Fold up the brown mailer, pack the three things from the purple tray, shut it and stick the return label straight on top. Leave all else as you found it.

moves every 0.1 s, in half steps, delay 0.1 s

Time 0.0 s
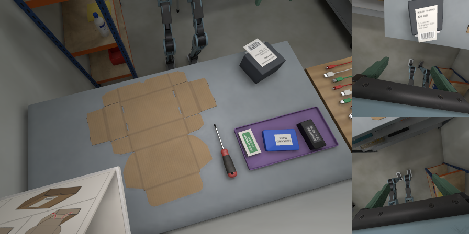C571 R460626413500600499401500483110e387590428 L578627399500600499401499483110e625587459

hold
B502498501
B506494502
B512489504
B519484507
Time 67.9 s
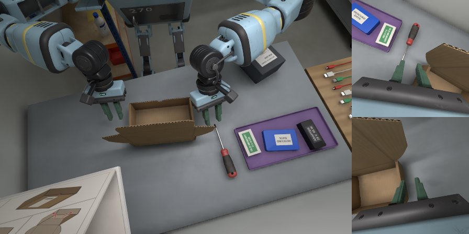C571 R438648301505588453400501491024e366597354 L525650295520585452411495454030e575597367

R430464540520500502500 L601490480509438506540
R448474531515500502500 L603500479510438508540
R466486517511500502500 L604510477508440509540e496508493
R484494508 L601522476507440507540
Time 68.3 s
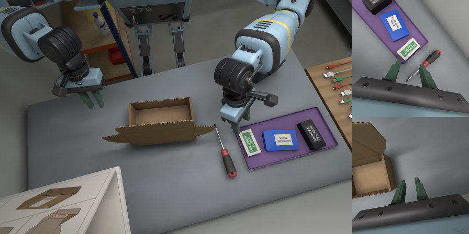C571 R425642308504593464400500491024e355594362 L548649291532590471442494419056e577598368

L596530476507440507530
L590536478507444507500
L585536477506448506500
L566528481505460504500
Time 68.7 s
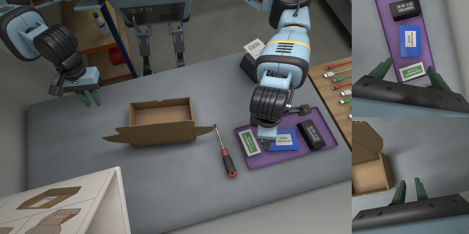C571 R424641309503594466400500491024e354594363 L569655286535593492483497401093e574603365

L545520488504472502500
L525510494501486502500
L508504497500496500500
hold
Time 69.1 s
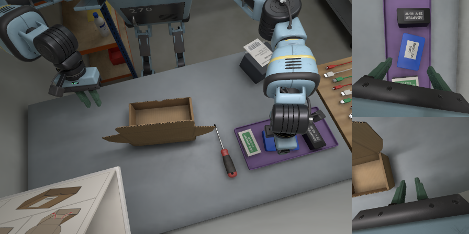C571 R424641309503594466400500491024e354594363 L577659283533594500502500400093e567608360

hold
L508514497
L514528496
R500500500 L518544495
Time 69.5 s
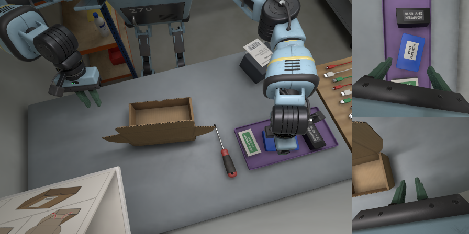C571 R424641309503594466400500491024e354594363 L578661283534594500502500400093e567609360

L518550495
L516546499
L512534500500498500467e497512499
L507518500
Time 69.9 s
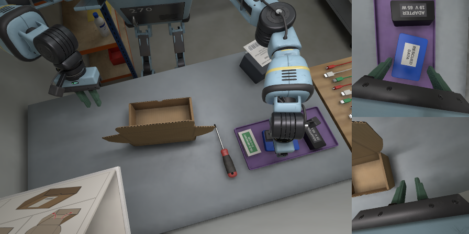C571 R424641309503594466400500491024e354594363 L582671283534594501502500400092e567615359

hold
hold
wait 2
L499488498
L499470498
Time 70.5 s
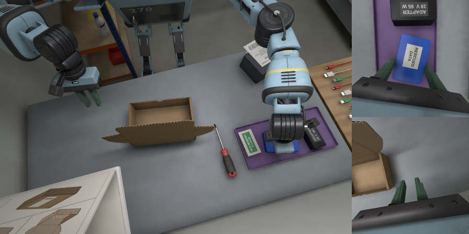C571 R424641309503594466400500491024e354594363 L582672283534594501503500400078e566615359

L494442502
L487426506499504498500
L468438516499514498500
Re500500500 L446460527500526500500e543462530
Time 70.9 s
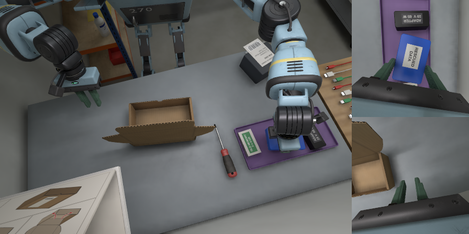C571 R424641309503594466400500491024e354594363 L580660283534594499500499400078e567610360

L432474534501534502500
L420478542501538502500
L412482544500540500500
L410482545500542500500e520478520
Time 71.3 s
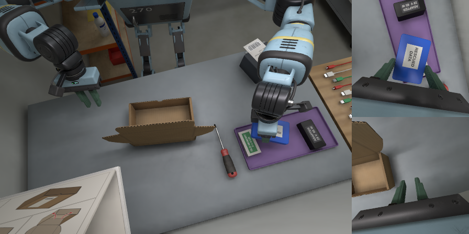C571 R424641309503594466400500491024e354594363 L564654291533594490473499404078e577603367

L410484545501542502500
L410482545501542502500
L412482544500542500500
L410482545500542500500
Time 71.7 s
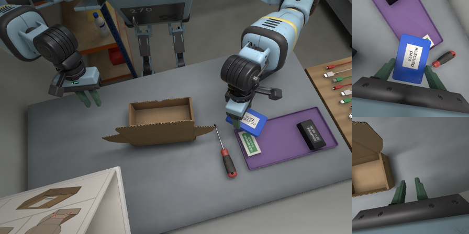C571 R424641309503594466400500491024e354594363 L545650301528594480444499417078e580599370

L409484544501542502500e489480498
L408484538500544500500
L405488530500544500500
L403494519502544499500
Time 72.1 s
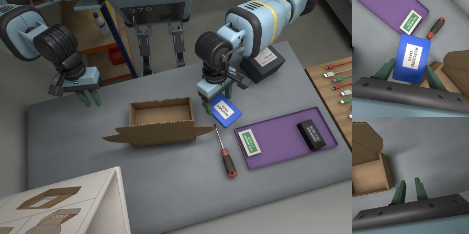C571 R424641309503594466400500491024e354594363 L525647310521594472420499440078e578596370

L402498503500544500500e455492474
L402504491500544500500
L404506483500542500500
L407508477498540501500
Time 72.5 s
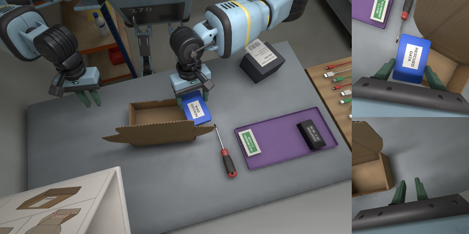C571 R424641309503594466400500491024e354594363 L503647310511594467405500469078e568595364

L424506477498534501500
L447504484498524501500
L470502491500514500500e480496494
Le492496498
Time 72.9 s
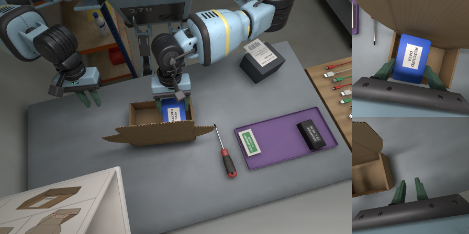C571 R424641309503594466400500491024e354594363 L488649306503594466400500492078e558597358

L497498499
hold
hold
L502516496498498501500
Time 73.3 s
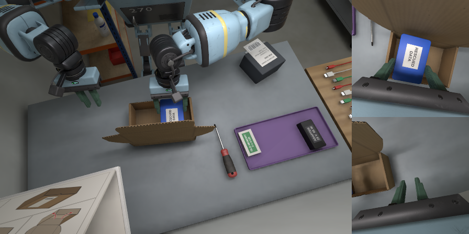C571 R424641309503594466400500491024e354594363 L488649306502594466400500493078e556597358

L505536492
L504564491500498500500
L504584491e496538490
L501584494e497534492
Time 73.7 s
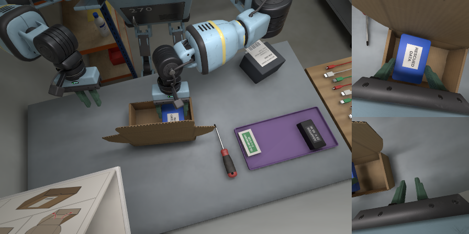C571 R424641309503594466400500491024e354594363 L488659304503594466400500491078e556602357

L500568500
R500498500 L498546501
L498532501500500500510
L500514500500500500509
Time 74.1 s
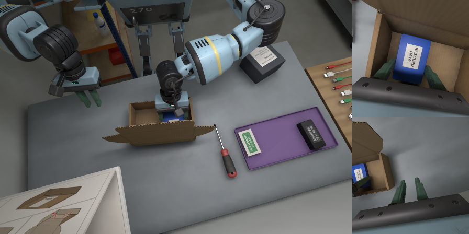C571 R424641309503594466400500491024e354594363 L488673303503594465400500491078e556609356

hold
hold
hold
hold
L501484502
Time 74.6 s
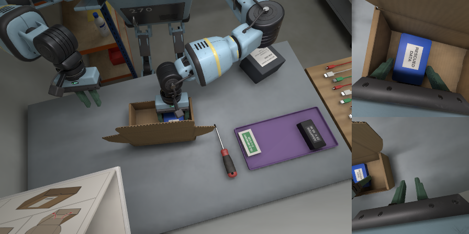C571 R424641309503594466400500491024e354594363 L488674303503594465400500491087e556610355

L499464503
L500436504
L503416505500500500474e506456510
L519412504500498500500e518448517
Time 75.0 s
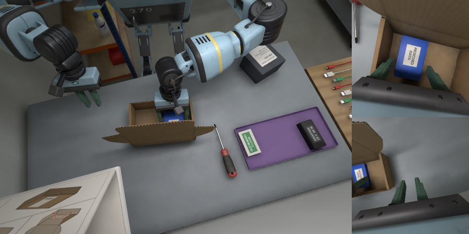C571 R424641309503594466400500491024e354594363 L488666304502594465400499491087e556606356

L540424503
L567458497500496500500
L591494494502496499500
L601508490500494500500
